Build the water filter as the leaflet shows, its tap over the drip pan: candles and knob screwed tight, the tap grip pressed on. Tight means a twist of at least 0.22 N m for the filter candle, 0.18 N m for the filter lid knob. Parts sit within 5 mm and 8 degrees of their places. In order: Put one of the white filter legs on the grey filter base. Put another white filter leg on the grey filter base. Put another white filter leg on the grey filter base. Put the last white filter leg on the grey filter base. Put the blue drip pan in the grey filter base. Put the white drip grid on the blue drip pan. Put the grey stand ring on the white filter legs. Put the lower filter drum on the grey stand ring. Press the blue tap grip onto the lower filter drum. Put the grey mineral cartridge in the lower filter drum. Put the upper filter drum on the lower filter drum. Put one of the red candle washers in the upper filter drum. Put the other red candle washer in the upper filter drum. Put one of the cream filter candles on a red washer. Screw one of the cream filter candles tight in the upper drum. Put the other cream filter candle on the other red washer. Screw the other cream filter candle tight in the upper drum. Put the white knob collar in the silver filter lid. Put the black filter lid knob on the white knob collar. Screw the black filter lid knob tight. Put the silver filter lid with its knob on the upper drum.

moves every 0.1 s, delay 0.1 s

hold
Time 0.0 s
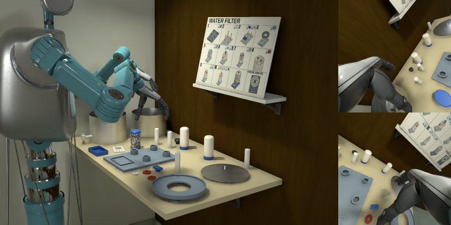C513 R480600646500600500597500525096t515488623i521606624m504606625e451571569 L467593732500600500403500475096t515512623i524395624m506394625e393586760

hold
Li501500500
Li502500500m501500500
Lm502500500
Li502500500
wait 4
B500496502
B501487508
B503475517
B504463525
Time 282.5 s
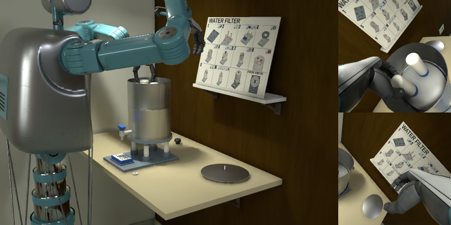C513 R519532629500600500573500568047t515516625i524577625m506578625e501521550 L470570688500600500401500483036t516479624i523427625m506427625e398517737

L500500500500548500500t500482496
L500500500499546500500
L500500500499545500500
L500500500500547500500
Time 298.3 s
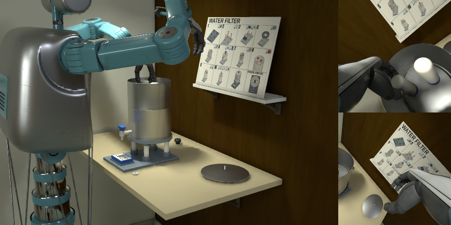C513 R519532629500600500573500568047t515516625i524577625m506578625e501521550 L470570688500600501425501433039t516480625i524426625m507426626e408514730

Lt500493499i500502500m499504499
Lt501481495i499508498m499509497
Lt503470491i498513497m500515495
Lt503469490i498514497m500515495
L500502500500513500500t503469490i498516496m500517494
L500505500500533500500
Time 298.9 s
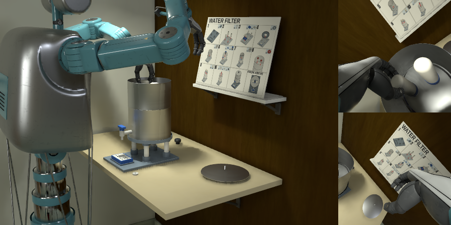C513 R519532629500600500573500568047t515516625i524577625m506578625e501521550 L470570688500600501424501435035t516477624i524427625m506427625e408514730

L500506501499546501500e466510524
L500506500499550501500
L500506500500550501500
L500506500500548500500
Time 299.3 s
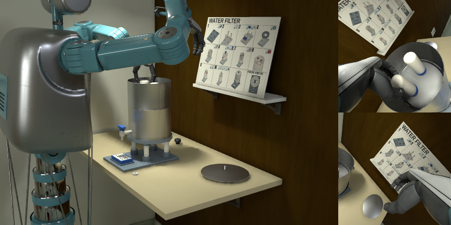C513 R518532629500600500573500568047t515516625i524577625m506578625e501521550 L470571688500600501400500495035t516478624i524428625m506428625e396517739

L500506500500547500500
L500506500500546501500
L500506500500545501500e508525500
L500506500499547501500e516527496
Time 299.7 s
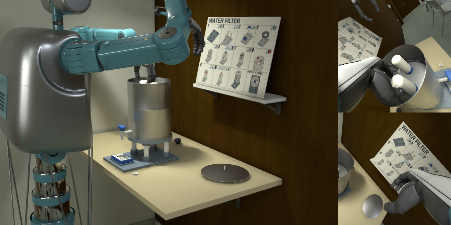C513 R519532629500600500573500568047t515516625i524577625m506578625e501521550 L470571688500600501419500558035t516478624i524428625m506428625e391523742

L500506500499550501500e525523490
L500506499500551501500
L499506499500551501500
L499506499500552501500t501469490m500515496
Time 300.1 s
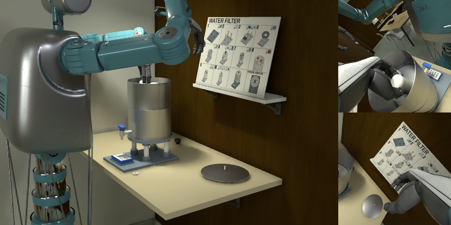C513 R519532629500600500573500568047t515516625i524577625m506578625e501521550 L471571688501600501477500597035t517478624i524428625m506428625e401531738

L499505499500547501500e536497473
L499505499500529501500
Lt495469490m500513496
Lt492469489m500512496
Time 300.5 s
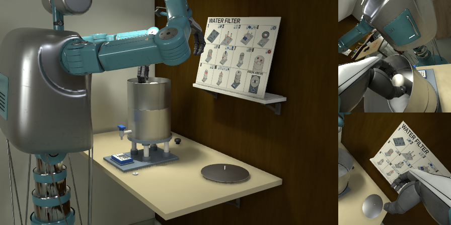C513 R519533629500600500574501568047t515516625i524577625m506578625e501521550 L471571688501600500529500596034t523478624i523428625m506431625e414531729

L498505500501502501500
L498505500t491469489
hold
Lt495478494i500511498m501508497
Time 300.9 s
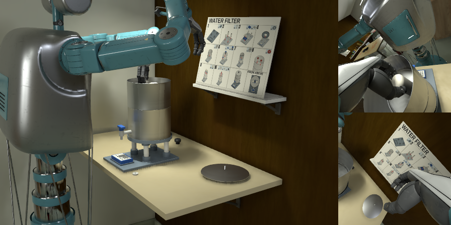C513 R519532629500600500573500568047t515516625i524577625m506578625e501521550 L471571688501600500529499596034t522478624i523428625m505431625e414531728

Lt498493499i500503499m500503499
Lt500501500i500499500m500499500
Lt500501500i500499500m500499500
Lt500501500i500498500m500498500
Lt500501500i500497500m500498500
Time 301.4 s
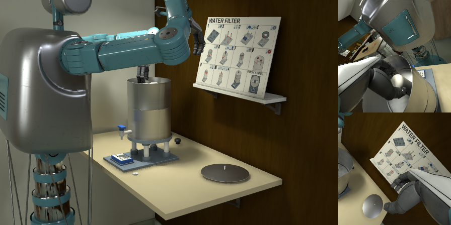C513 R519533629500600500573500568047t515516625i524577625m506578625e501521550 L471571688500600500530499595038t522481624i523426625m505429625e414531728

Lt499504500i500495500m500495500
Lt495505500i500497500m501494500
L500498500t494503500i501499500
L500487500t495500500m501498500
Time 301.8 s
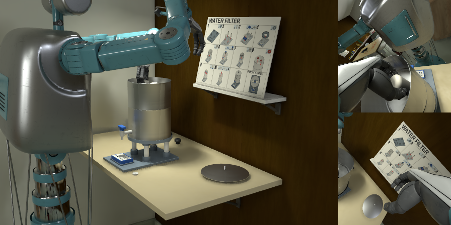C513 R519532629500600500573500568047t515516625i524577625m506578625e501521550 L470572688500600501530499595046t521484624i523422625m505424625e414532728

L500476500t497499500
L498469500
L492467502
L480471508e483485512
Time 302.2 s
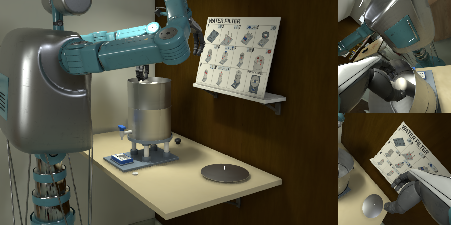C513 R519532629500600500573500568047t515516625i524577625m506578625e501521550 L470563688500600501530499595047t516484624i524422625m506422625e415528728

L469477514e472488520
L462482516
L460485516
L463487515
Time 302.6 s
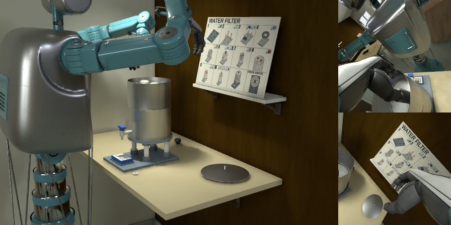C513 R519532629500600500573500568047t515516625i524577625m506578625e501521550 L458553693501600501530499595047t516484624i524422625m506422625e405523735

L468489513
L475491510
L482494508
L491497504
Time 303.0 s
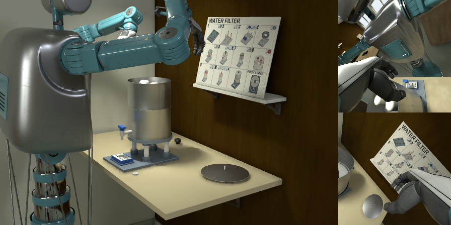C513 R519532629500600500573500568047t515516625i524577625m506578625e501521550 L444548699501600501530499595047t516484624i524422625m506422625e393523741

hold
L500500500
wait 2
Rt500496500i498505501m500494498
Rt500487501i496515502m499482487
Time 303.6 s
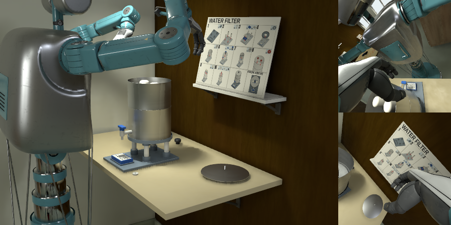C513 R519532629500600500573500568047t515516625i524578625m506578625e501521550 L442547700500600501530499595047t516484624i524422625m506422625e391523742

Rt501478500i495522500m499470469
Rt500476498i494520498m500473455
Ri494514496m501485464
Rt500492498
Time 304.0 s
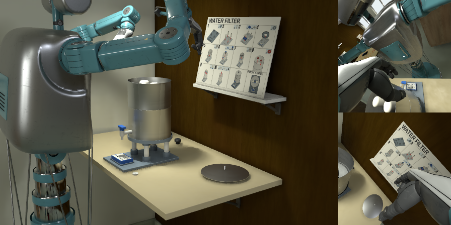C513 R519532629500600500573500568066t515493624i518602625m505545586e501521550 L442547700500600501530499595047t516484624i524422625m506422625e391523742

Ri498503499m501499494
Rm500500498
B499499500
B497492500
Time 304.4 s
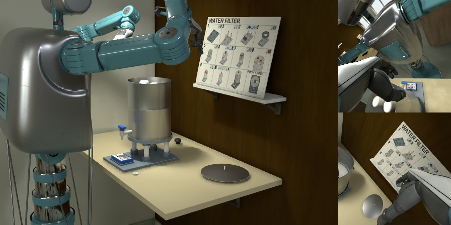C513 R519532629500600500573500568071t515488623i515605624m506544575e501521550 L442547700500600501530499595047t516484624i524422625m506422625e391523742

B493479500
B489465500
B485455500
B482448500
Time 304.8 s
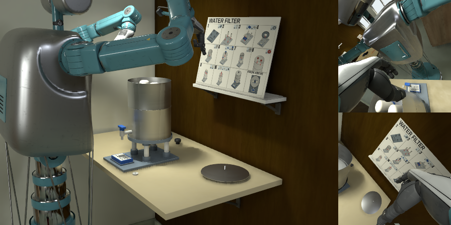C513 R521532618500600499573501568072t515488623i515606624m506544575e503521541 L445547689500600500530500595047t516484624i524422625m506422625e393523734

B481445500
B482446500
B484450500
B486459500
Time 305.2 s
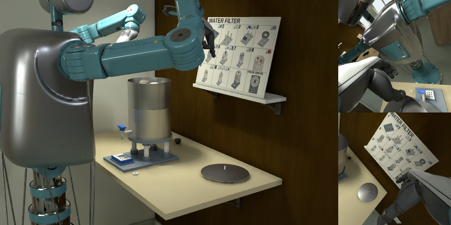C513 R528532593500600500574500568072t515488623i515606624m506544575e509521517 L451547664500600501530499595047t516484624i524422625m506422625e399523709

B490470500
B494484500
hold
hold
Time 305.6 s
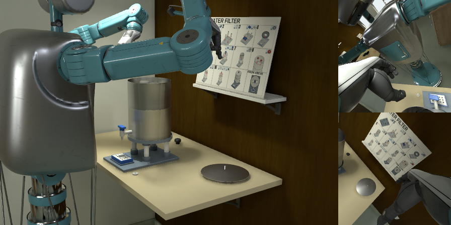C513 R531533581500600500573500568072t515488623i515606624m506544575e513521503 L454547652500600501530499595047t516484624i524422625m506422625e403523695

hold
hold
hold
hold
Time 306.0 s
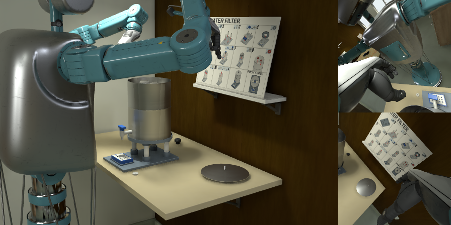C513 R530533582500600500573500568072t515488623i515606624m506544575e512521503 L454547653500600501530499595047t516484624i524422625m506422625e402523695

hold
hold
hold
R495512504500501500500t500504501i500496501 L497500507500495500500
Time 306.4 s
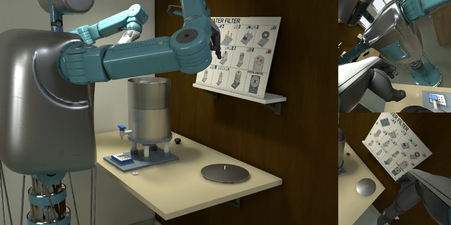C513 R530532582500600500573500568072t515488623i515606624m506544575e512521503 L454547653500600501530499595047t516484624i524422625m506422625e402523695

R489525509500502500500t500510502i500490502 L494501516499490500500
R482535514500503500500t500512501i500488501 L490501523499486500500
R477539517500504500500t500512500i500486496 L487500526500484500500
R475542517500504500500t500510495i500489491 L485500527500482500500
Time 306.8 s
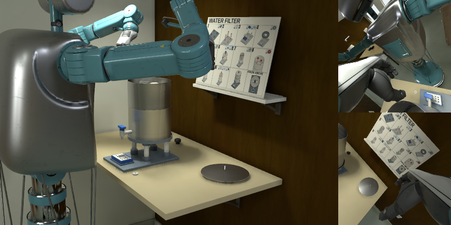C513 R525544587500600500576500565055t515499625i515594625m506544575e513524504 L451547660500600500515500599047t516484624i524422625m506422625e396524698

R475542517500504500500t500510489i500488484 L485500527500482500500
R475542518500504500500t501512483i501489486 L485500527500482500500
R475543518500504500500t500509486i501489491 L485500528500482500500e468501503
R475543517500504500500t501509491i501497497 L485500528500482500500e469499501
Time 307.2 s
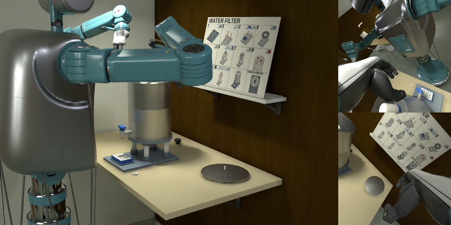C513 R514562594500600500580500560032t516513612i516577609m506544575e515531510 L444547672500600500488500599047t516484624i524422625m506422625e382526700

R476542517500504500500t500503497i501497500 L485500527501483500500
R475541517500504500500t500504499 L485500527501483500500
R475543517500504500500t500501500i500498500 L485501527500482501500
R475543518501504500500t500506499i500494498m500500497 L485501528500482501500
